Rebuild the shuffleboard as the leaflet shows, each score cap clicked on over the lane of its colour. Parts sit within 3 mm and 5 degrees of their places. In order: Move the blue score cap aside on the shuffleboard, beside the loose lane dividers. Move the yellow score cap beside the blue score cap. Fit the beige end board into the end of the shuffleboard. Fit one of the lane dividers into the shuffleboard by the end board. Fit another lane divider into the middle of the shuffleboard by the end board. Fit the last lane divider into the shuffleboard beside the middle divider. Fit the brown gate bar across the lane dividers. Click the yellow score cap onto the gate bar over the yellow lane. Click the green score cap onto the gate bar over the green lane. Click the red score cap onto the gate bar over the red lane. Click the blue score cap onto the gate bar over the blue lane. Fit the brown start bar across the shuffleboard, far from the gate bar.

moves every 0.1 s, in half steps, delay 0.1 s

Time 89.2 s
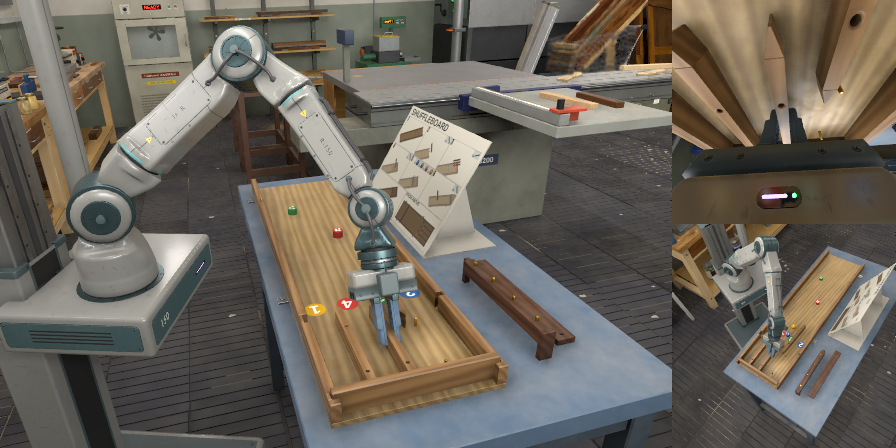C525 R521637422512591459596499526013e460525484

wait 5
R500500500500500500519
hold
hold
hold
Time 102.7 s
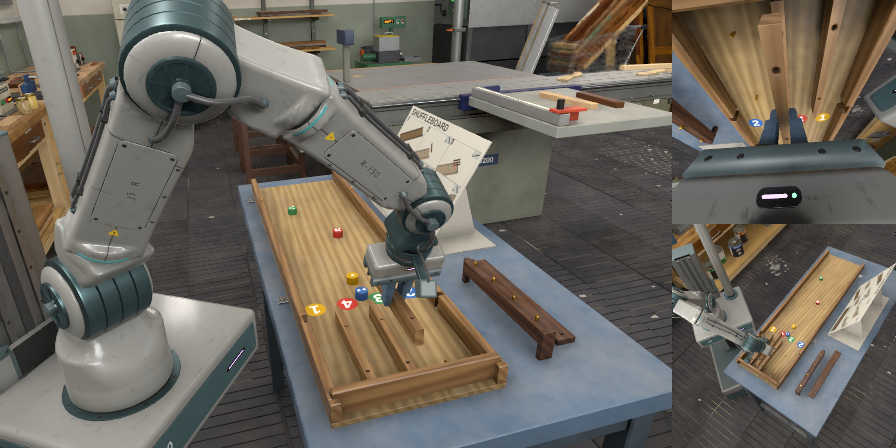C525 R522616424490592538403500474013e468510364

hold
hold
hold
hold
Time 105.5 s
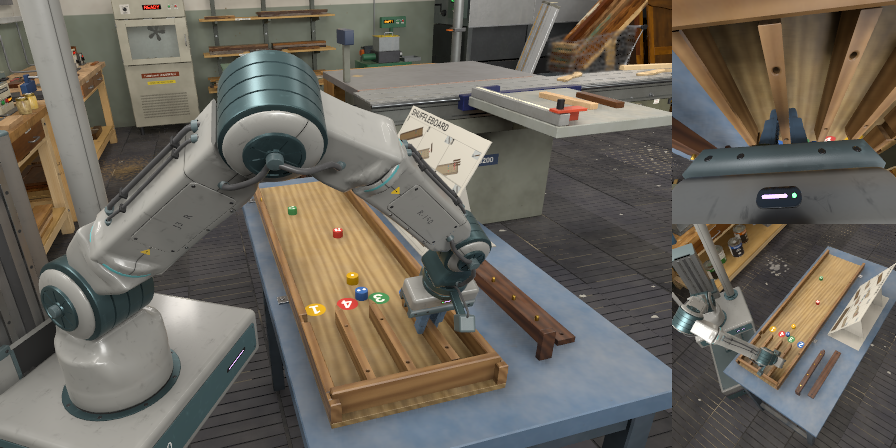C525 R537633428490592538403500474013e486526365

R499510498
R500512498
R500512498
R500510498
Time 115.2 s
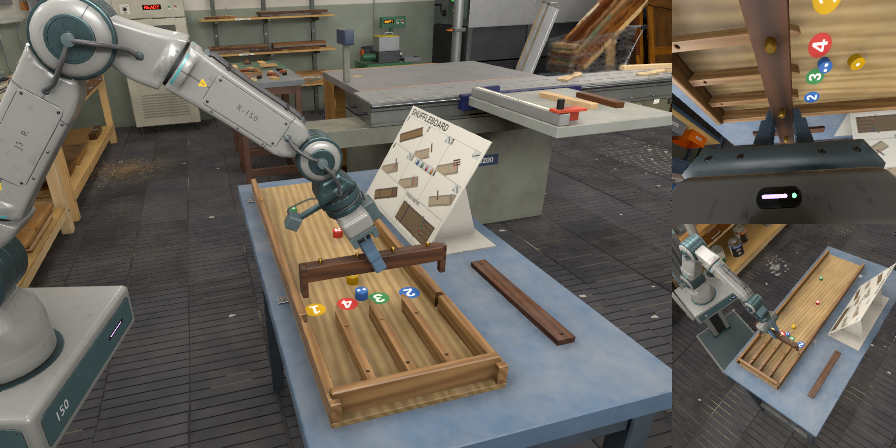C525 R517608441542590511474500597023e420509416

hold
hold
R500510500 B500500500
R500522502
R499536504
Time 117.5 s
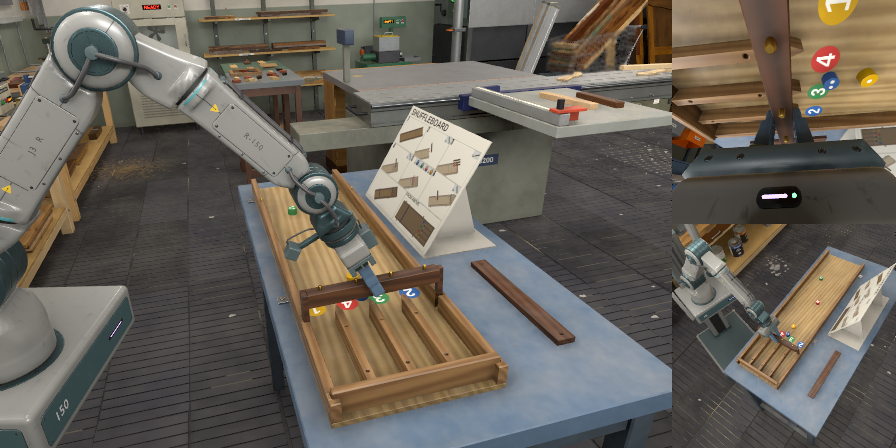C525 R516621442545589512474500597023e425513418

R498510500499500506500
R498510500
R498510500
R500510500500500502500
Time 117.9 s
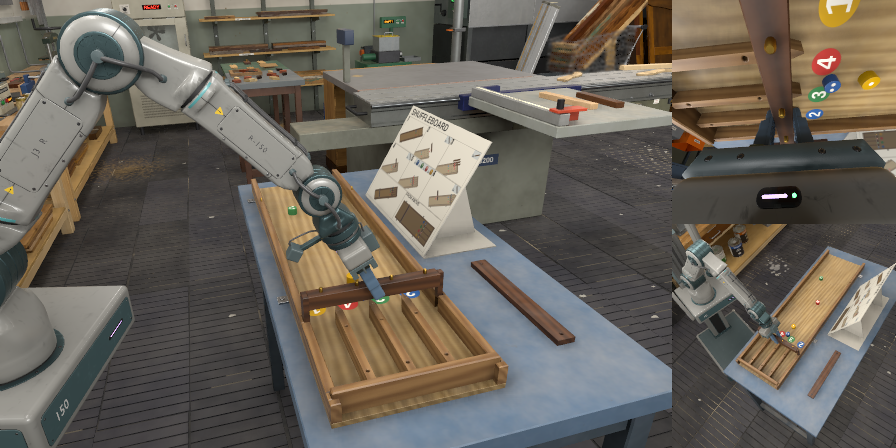C525 R517623442543590511474500597023e427514418

R500510500
R500510500
R500510500
R500510500
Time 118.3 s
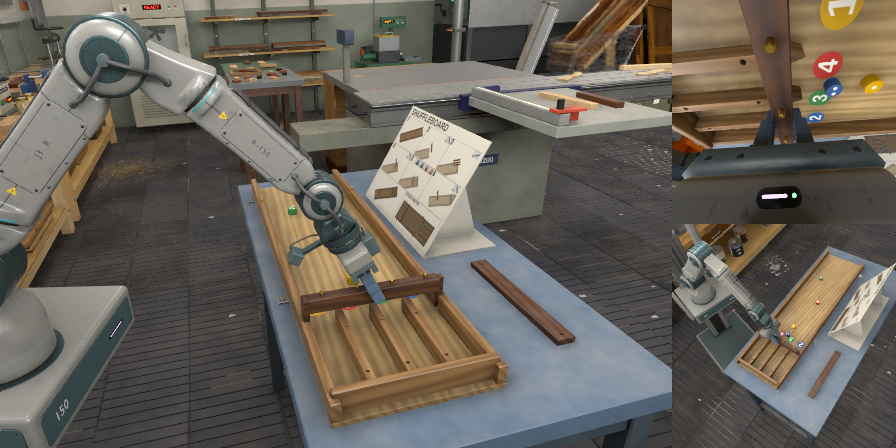C525 R517625442542590511474500597023e428515419

R500510500
R500508500
R500510500
R499510498
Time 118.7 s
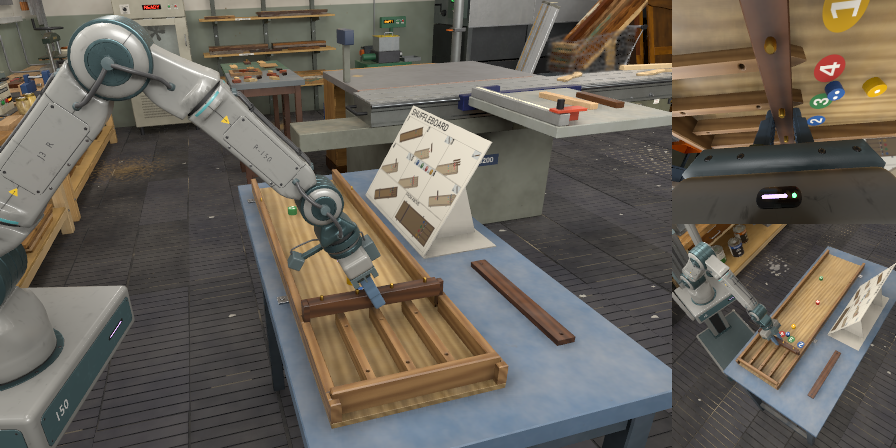C525 R517628442542590511474500597023e429516419

R499510498
R500510500
R500508500
R500500500
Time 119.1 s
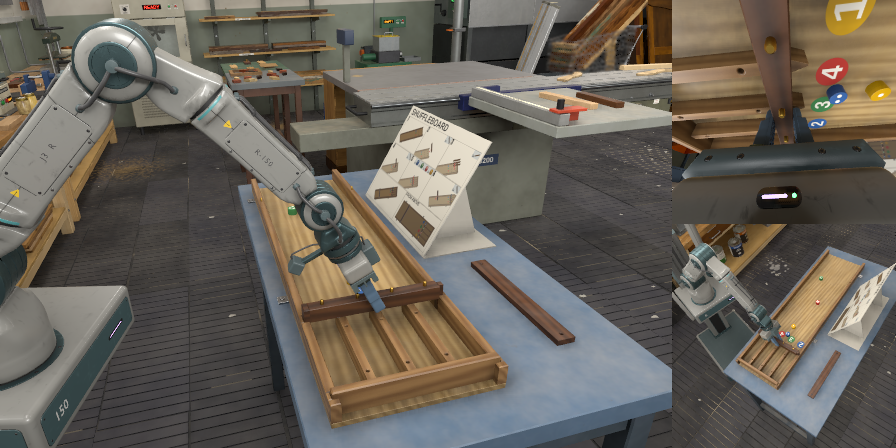C525 R517630442542590511474500597023e430517419

hold
hold
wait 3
R500500500500500500512
hold
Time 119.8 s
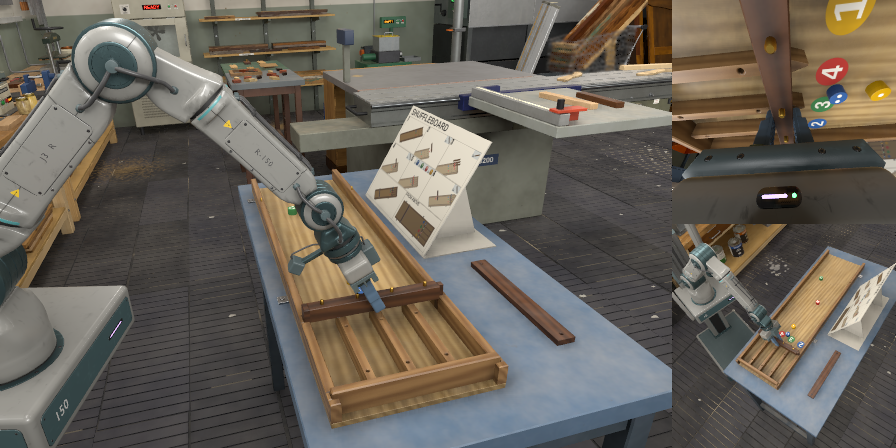C525 R517630442542590511474500597023e430517419

hold
hold
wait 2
R500486500
R500468502
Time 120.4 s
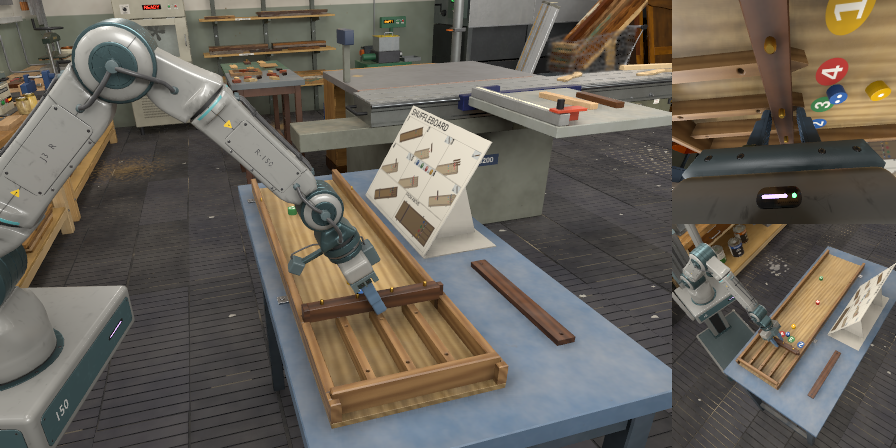C525 R517630442542590511474500597035e430517419

R498446510
R492436523500496500504
R484446556500490502500
R476468587500486502503
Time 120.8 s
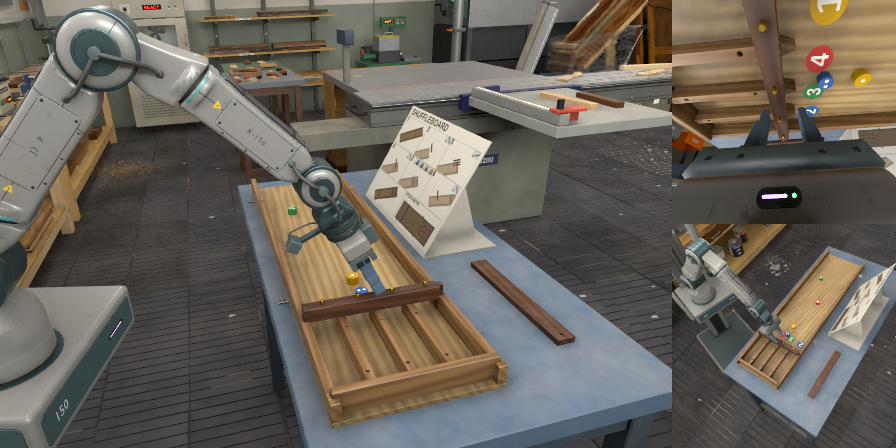C525 R516619445542590512473500596039e425513419

R473502607500482502500
R473524607500482502500
R475532593500484502500
R479528577500488500503
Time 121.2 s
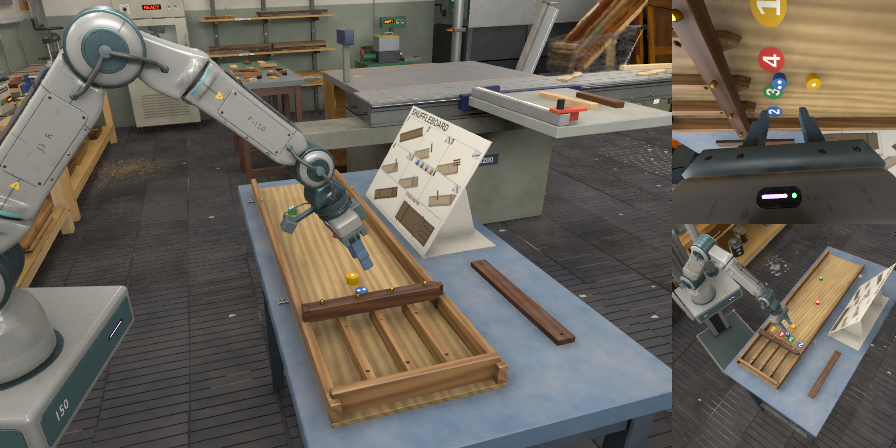C525 R511620466539591516461500592042e423513427

R484520556500490500500
R489514536
R496506517
R499502506
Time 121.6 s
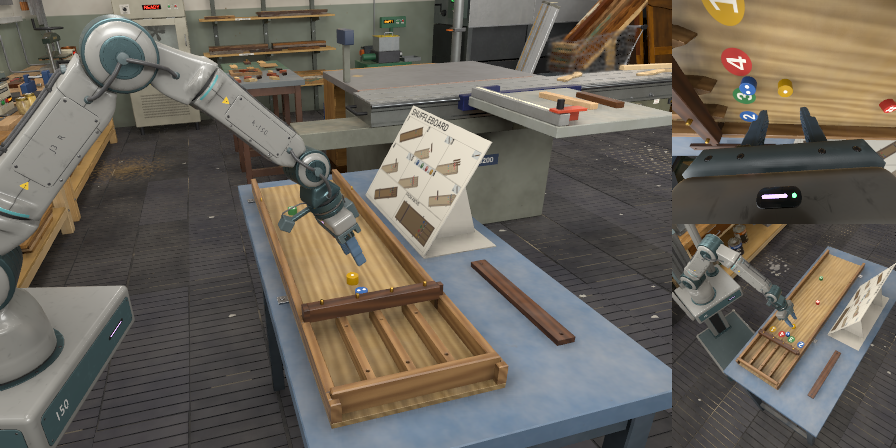C525 R508623477538591518456500590045e425516433

R500500500502498500500
hold
R499500498500500500500
hold
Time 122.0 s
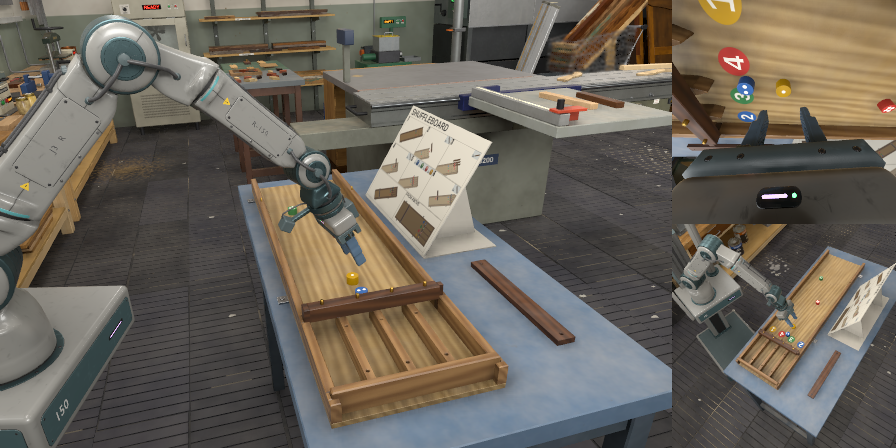C525 R508623477537591519455499589045e425516433

hold
hold
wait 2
R500514500
R498530500
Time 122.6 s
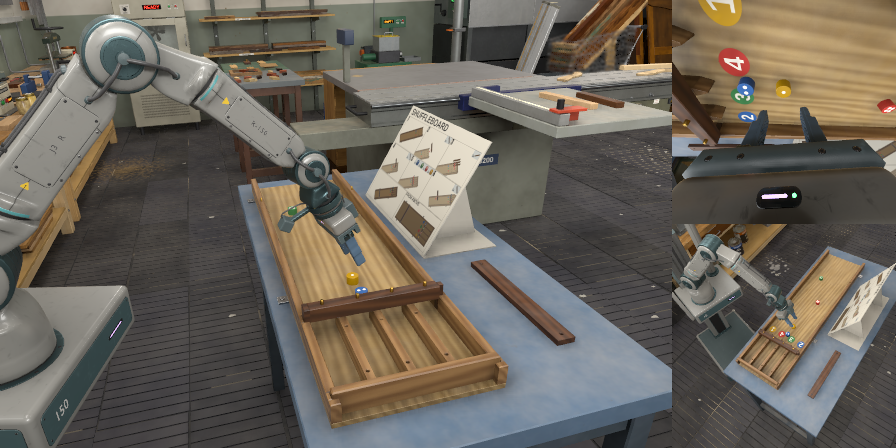C525 R508624477538591519456500590045e425516433

R498550501
R498558501
R498552500
R498538500
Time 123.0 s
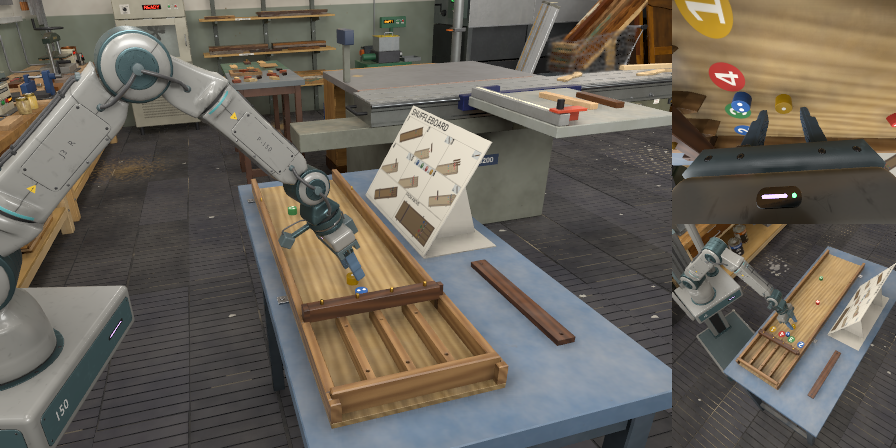C525 R507634477537591519456500590045e428520435

R498518500
hold
R500500500
R500500500500500500460
R500500500500500500460
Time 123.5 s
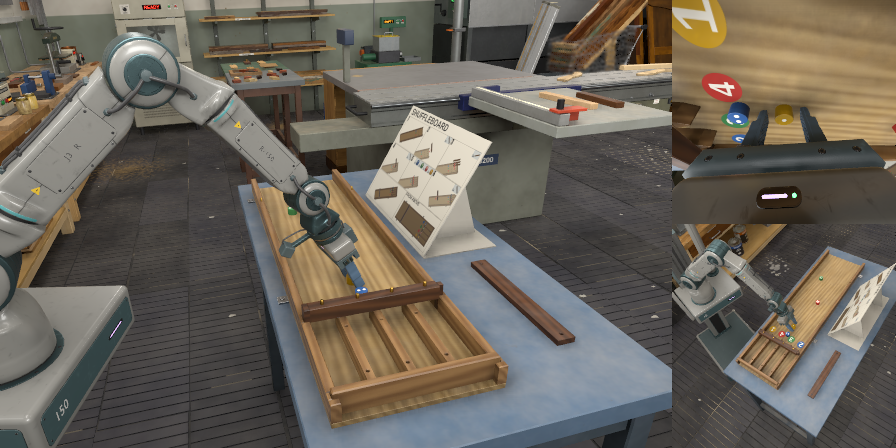C525 R507637477538591519456500590045e430522436

R500500500500500500460
R500500500500500500490
R500500500500500500490
R500500500500500500490
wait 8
R500484498
R498466493
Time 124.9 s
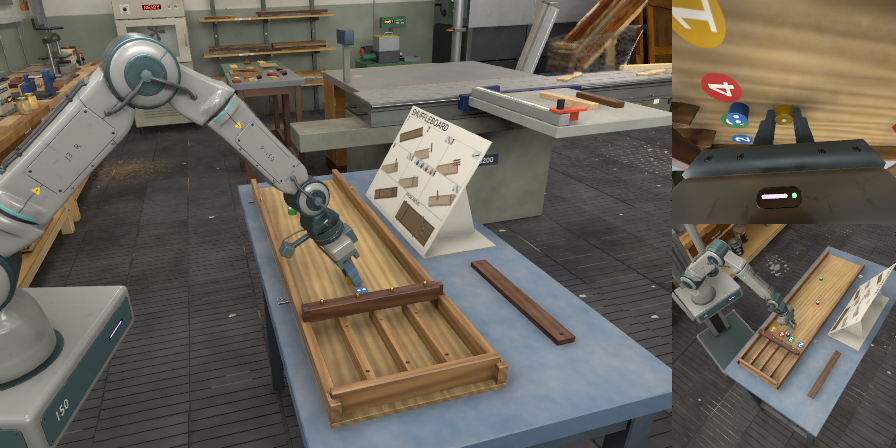C525 R507637477538591519456500590024e430522437

R490446473500504500500
R482438448500508500500
R474438415500514500500
R465446390500518500500
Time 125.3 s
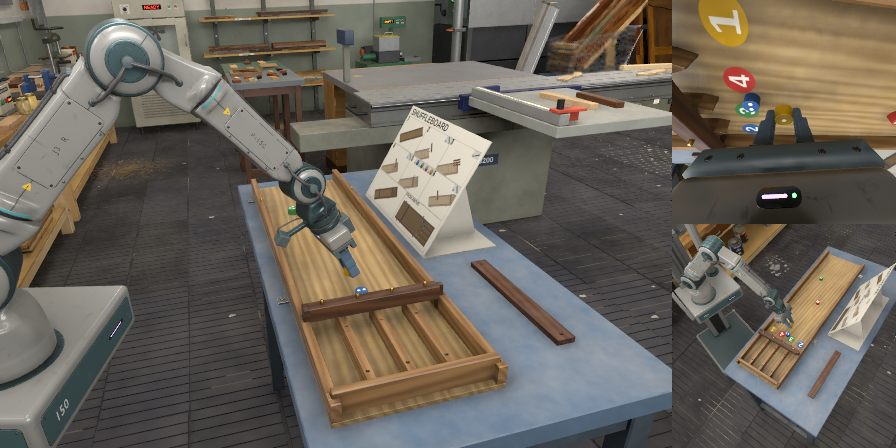C525 R505628472538591518458500591024e425516432

R462452381500520502500
R461456383500520502500
R465468392500518502500
R469484408500514500500
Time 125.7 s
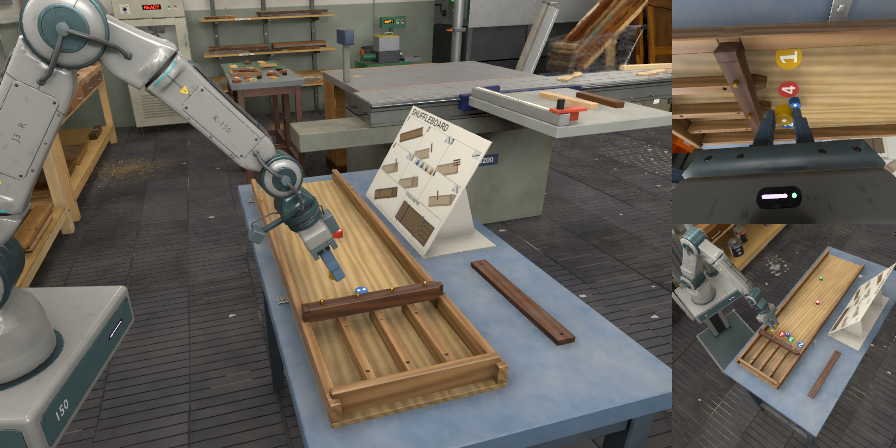C525 R498618449540591513470500595024e413505421

R480506439500510500500
R489522470
R498520491
R500508498
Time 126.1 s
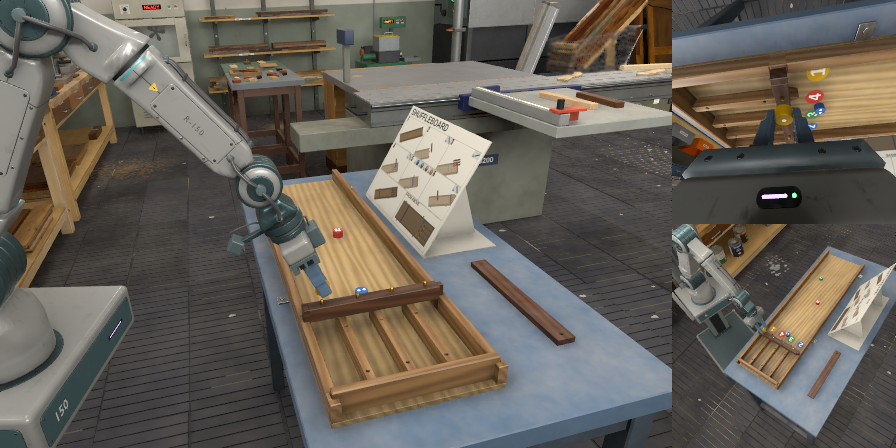C525 R493618436541591510478499597024e409502415

hold
hold
hold
hold
R498502500
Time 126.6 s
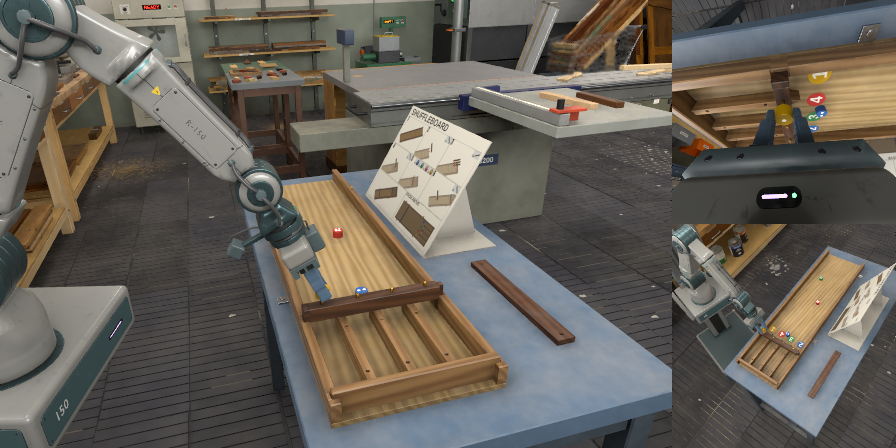C525 R493619436541591510478500597024e410502415

R498506501
R498510501498500500500
R500512500
R500512500
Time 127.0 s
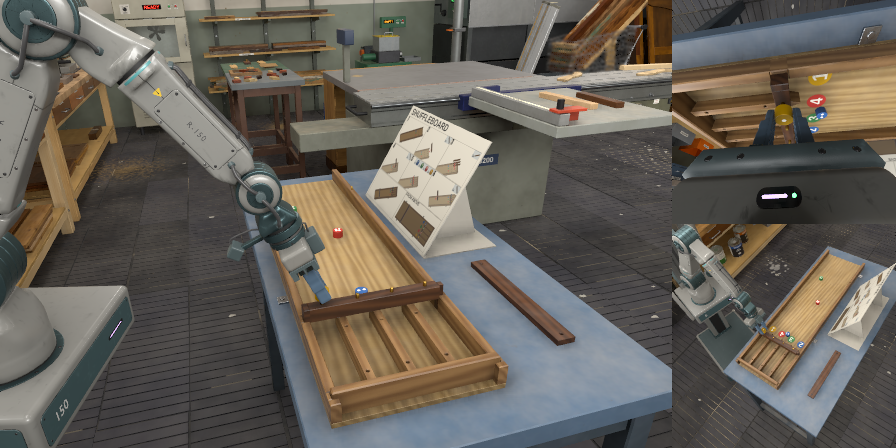C525 R493620436541591509477500597024e410503416

R500512500
R500512500
R500514500
R500510500
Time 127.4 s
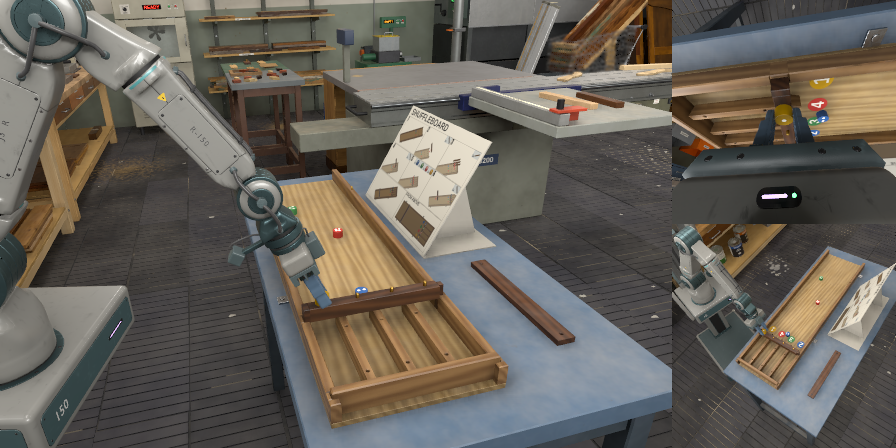C525 R493623436541591509477501597024e412504417

R498512500
R498516500
R502500500500500500500
R500500500
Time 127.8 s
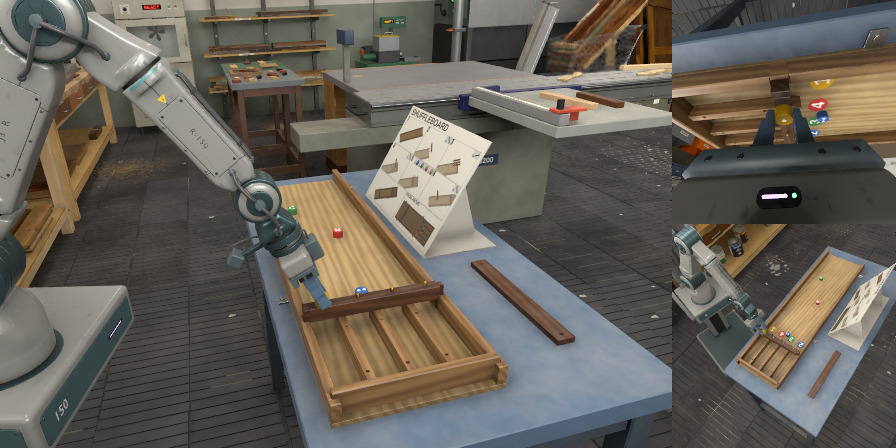C525 R493623436542590509477500597024e412504417

hold
hold
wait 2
R500500500500500502519
hold
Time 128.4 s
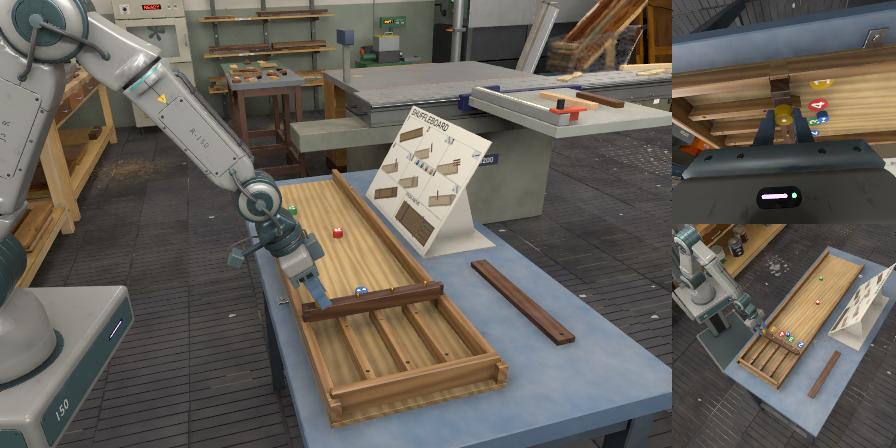C525 R493623436542590509477501597024e412504417

hold
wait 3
R500484500
R499466504
R495444519500498498500
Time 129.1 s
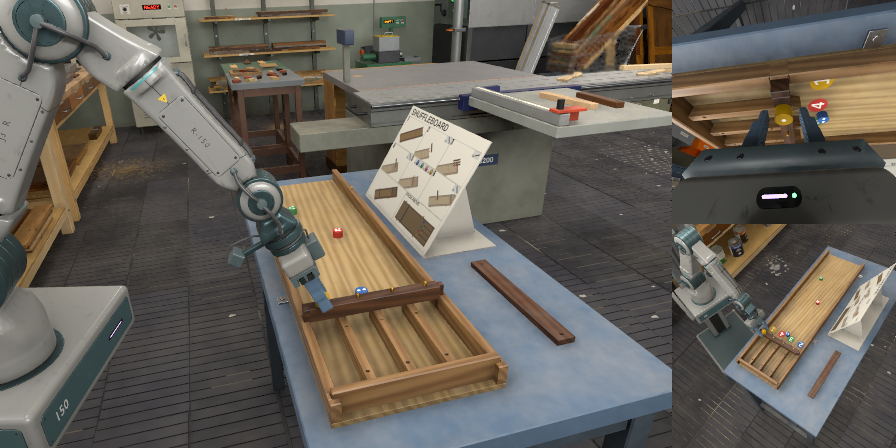C525 R493622436541591509477501597043e412504417

R491438543500494500500
R486454581500486500500
R481482611500482500500
R477504626500478500500
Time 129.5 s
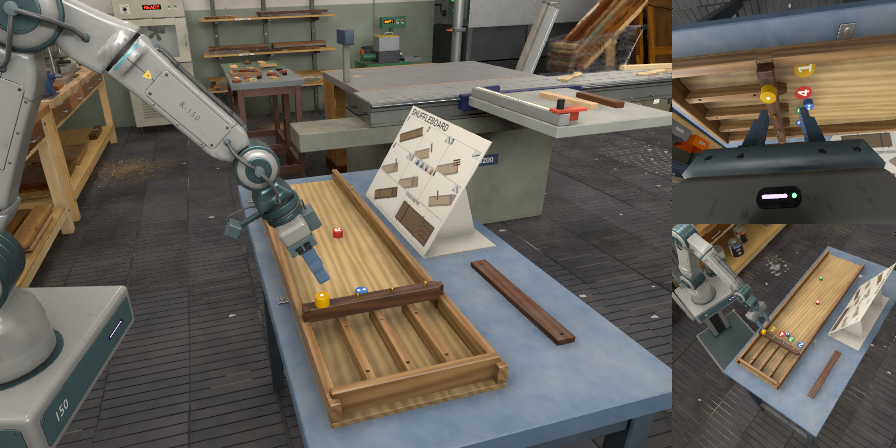C525 R491611444541591511473500596043e405500418

R478510631500478498500
R476512628502478499500
R476514630502478499500
R476514630502478500500
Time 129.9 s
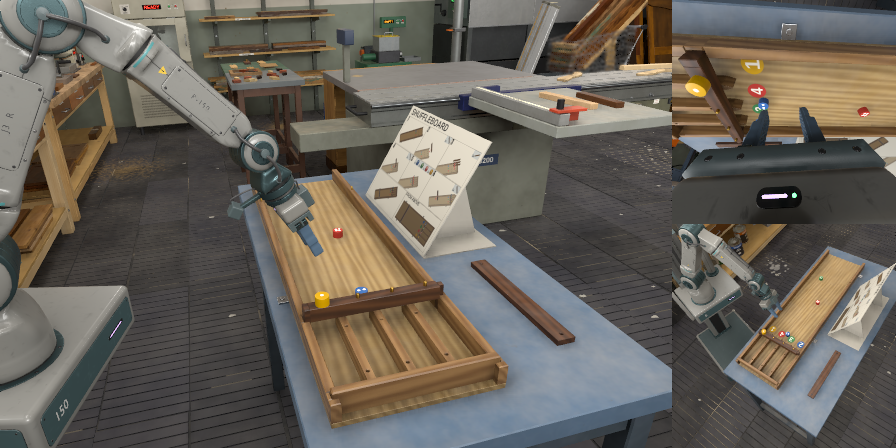C525 R487613470539590517459500591043e405502428

R476514630500478500500
R476512628500478498500
R474512628502478499500
R474512628502478499500
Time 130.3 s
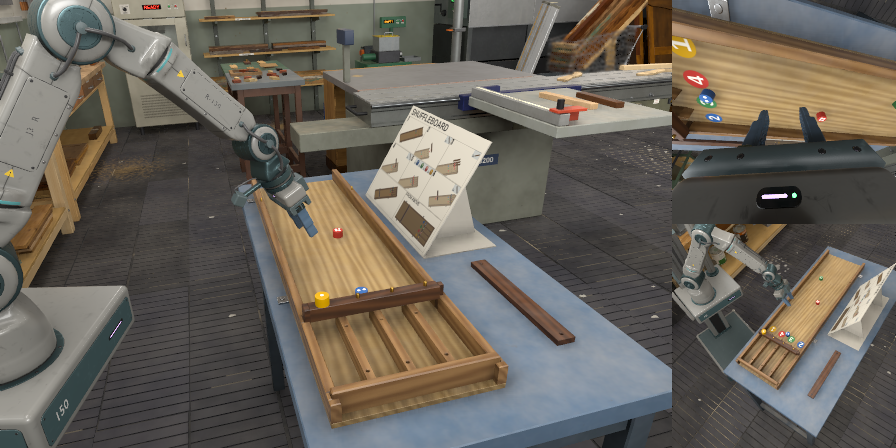C525 R482615497536590523445500584043e408508439

R476514628502478499500
R476514630502478500500
R476514630502478500500
R476512628500478498500
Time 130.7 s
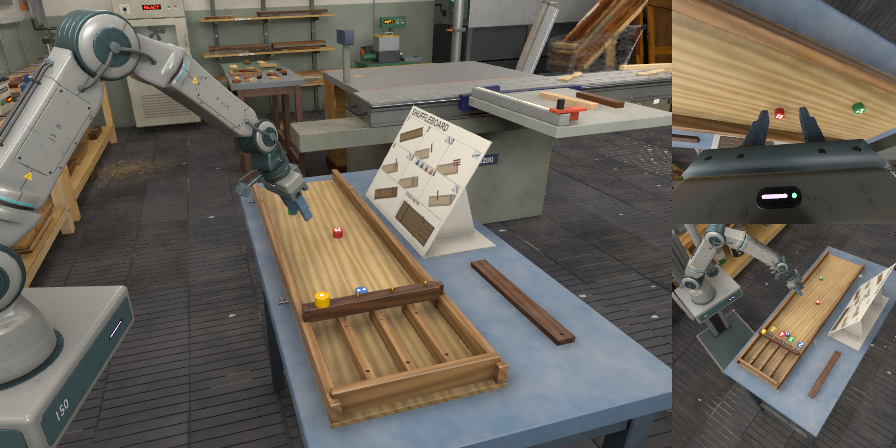C525 R477618524532590530433500574043e411515451

R474512628500478498500
R474512628502480499500
R475514624502480499503
R479512610502482499500
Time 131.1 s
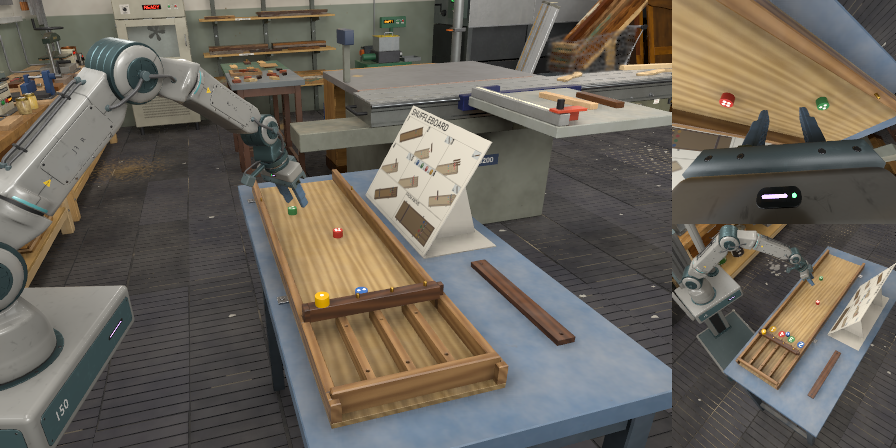C525 R472621550528590534423500563043e414527464

R481508592502484500500
R488504565502488500500
R493504544502492500500
R497502522
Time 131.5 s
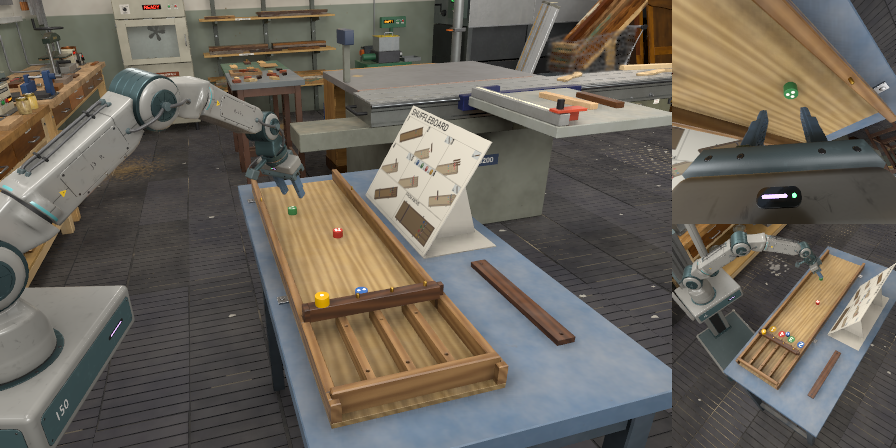C525 R468623569524589538416500554046e415541474

R498500508
hold
hold
hold
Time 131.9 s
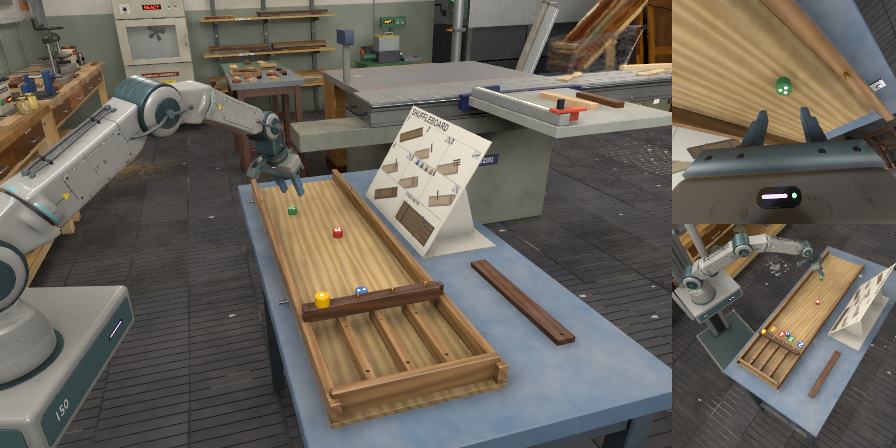C525 R468623572523589539415499553046e415543475

R499514498500498498500
R497530497
R494550499498498500500
R494558499
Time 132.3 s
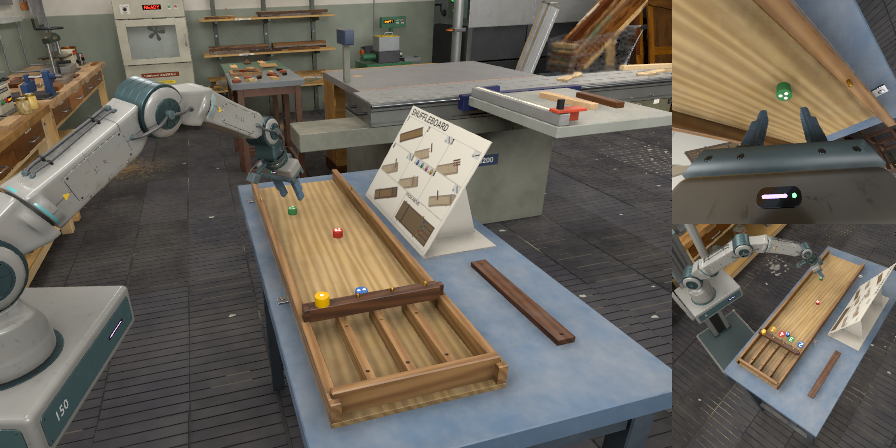C525 R467627572524589539415500552046e415544476

R496554499
R499538498
R500518498
hold
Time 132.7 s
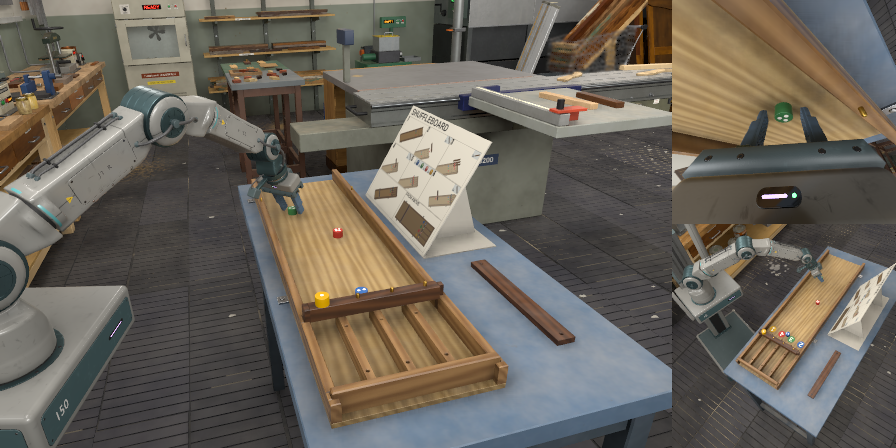C525 R467637572523589538414500552046e416548478

hold
R500500500500500500460
R500500500500500500460
R500500500500500500465
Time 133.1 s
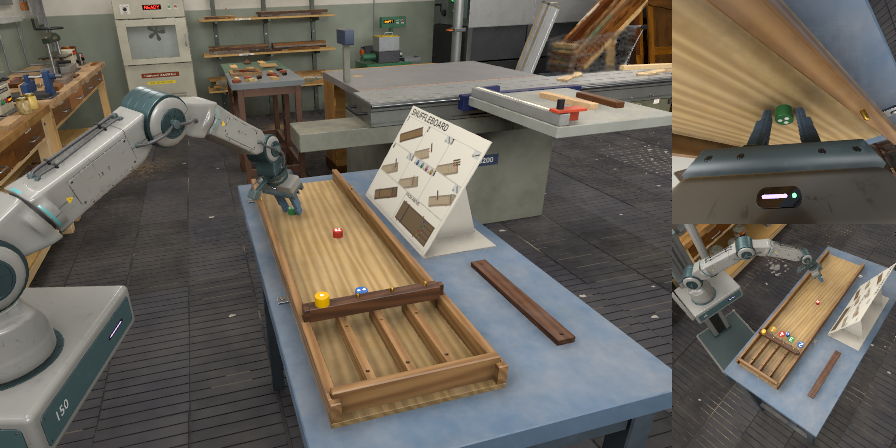C525 R467637572523589538414500552025e416548478

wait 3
R500482498
R503466495
R513450472500504500500
R524452444500510500500
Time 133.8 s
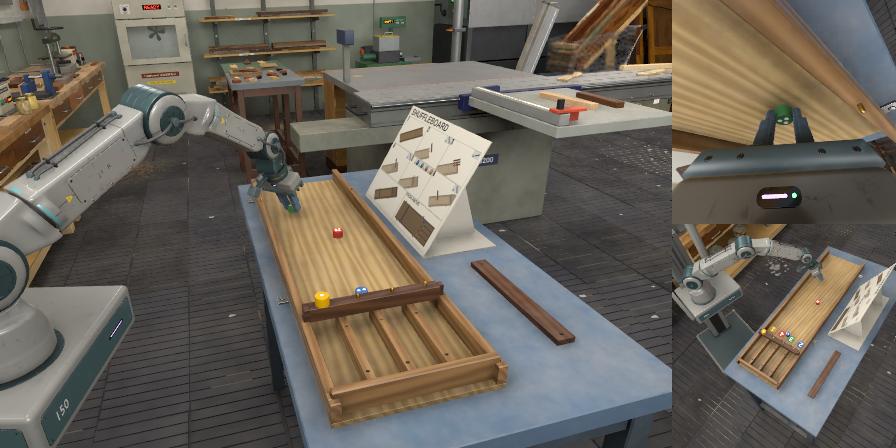C525 R467634571524589539414500552024e416547477

R540460413500516500500
R550474391500520500500
R557484380500522500500
R557486380500522500500
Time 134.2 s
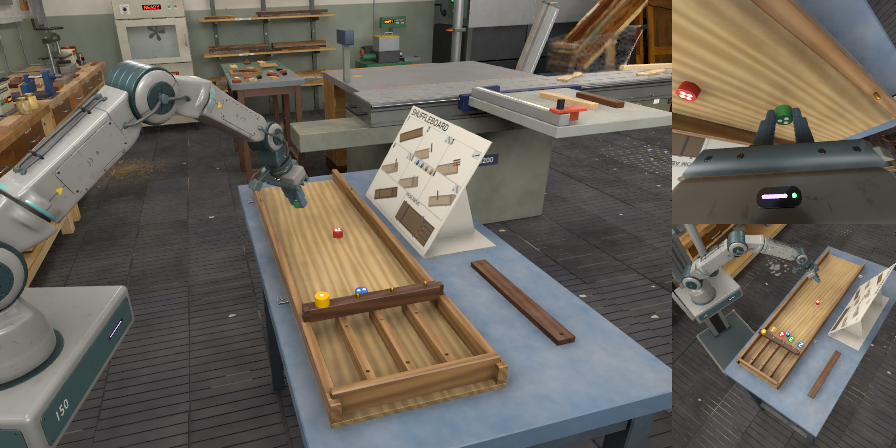C525 R474626556527589536420500560024e417534468

R555486380500522502500
R555484378498522501500
R557484378498522500500
R555484380500522500500
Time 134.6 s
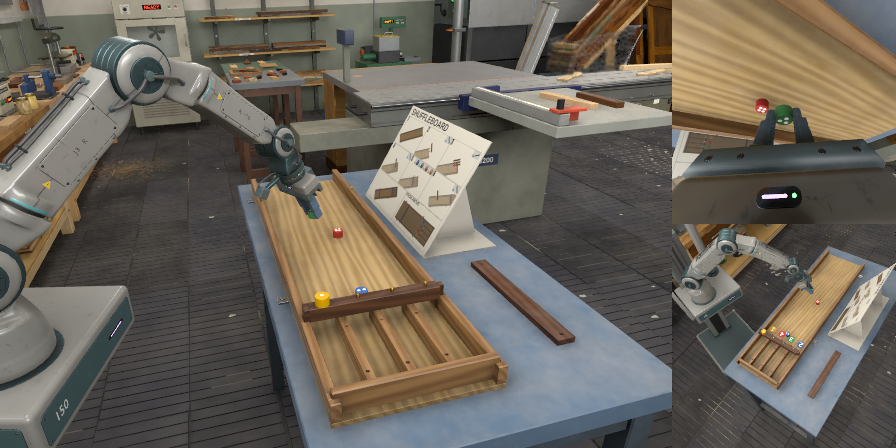C525 R486623531532589532430500572024e418524456

R555486380500522500500
R555484378500520500500
R557484380500520500500
R557484380500522500500
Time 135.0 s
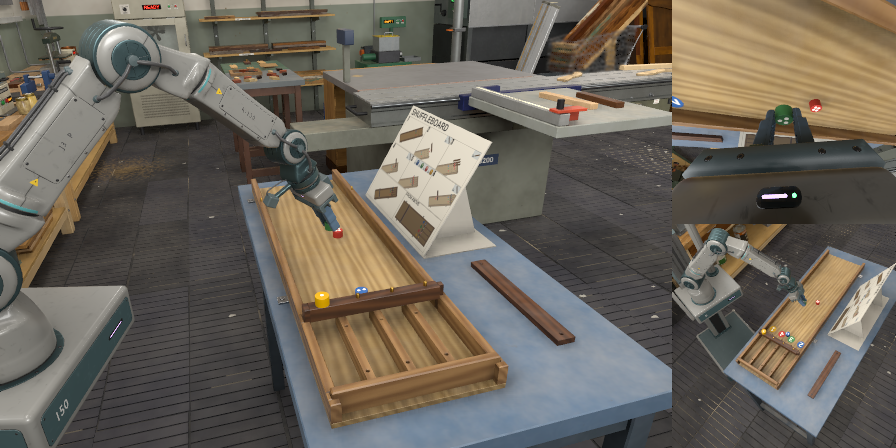C525 R497620506537589526442500581024e420518444

R555484380498522500500
R555484380498522500500
R555484378500522500500
R555486378500522500500
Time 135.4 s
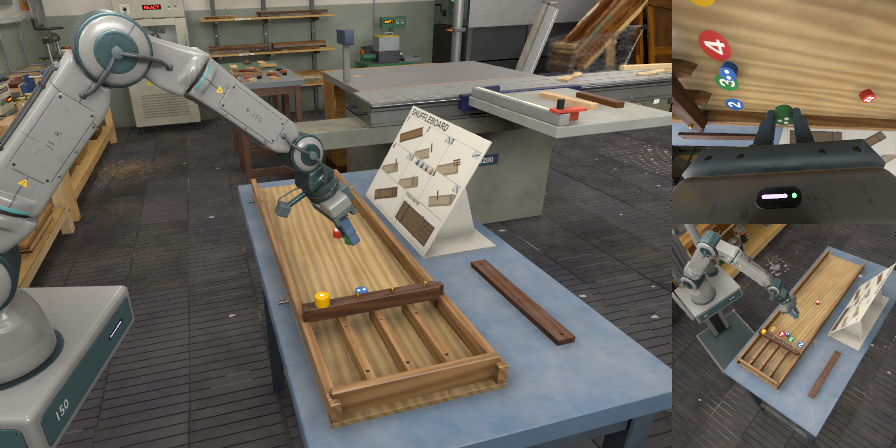C525 R508617482541589520455500589024e422514434

R555486380500522500500
R554486384500520500500
R548496397500518500500
R538510415500516500500
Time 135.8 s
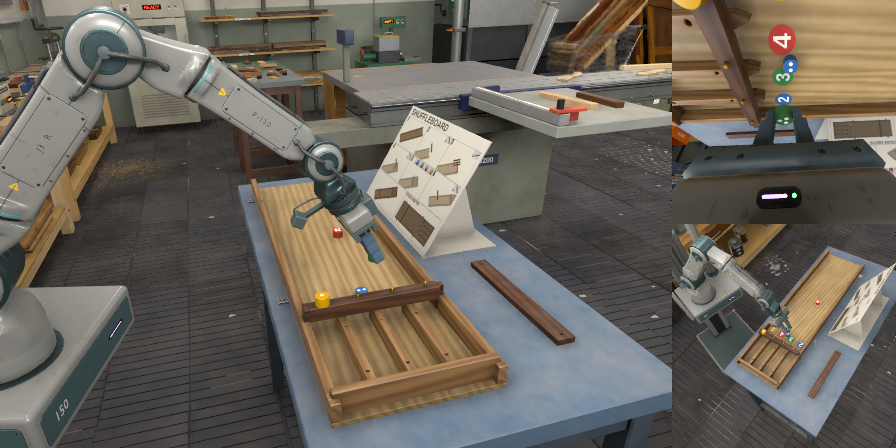C525 R519614457543589514469500595024e425513423

R523524448498510500500
R513528474
R504520493500502500500
hold
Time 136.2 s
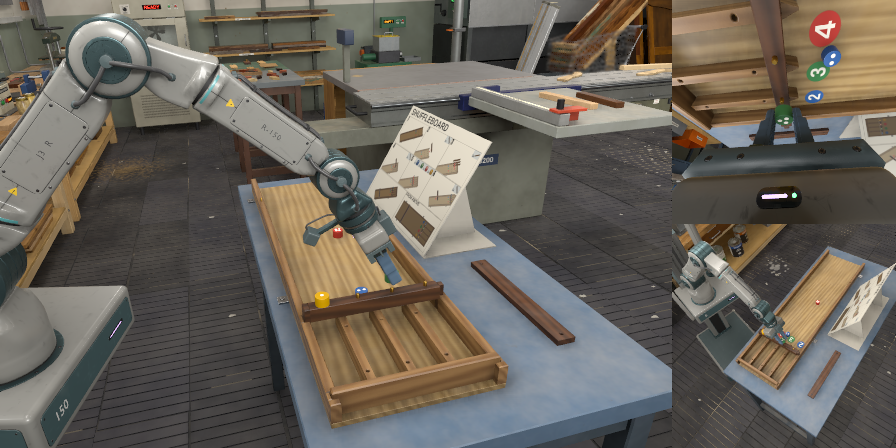C525 R525618445544589510476500597024e429516420

hold
hold
hold
R500502500
R498506500
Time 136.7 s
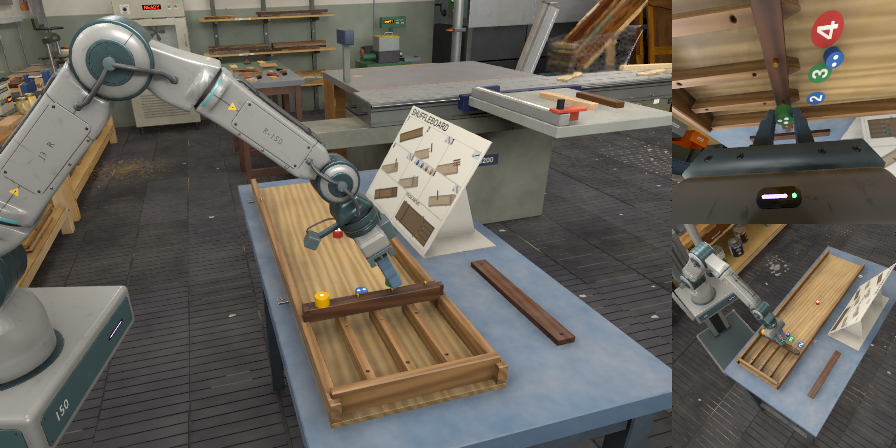C525 R525618444544589510477500597024e429516420

R498512500500500502500
R498512500
R500512500
R500510500
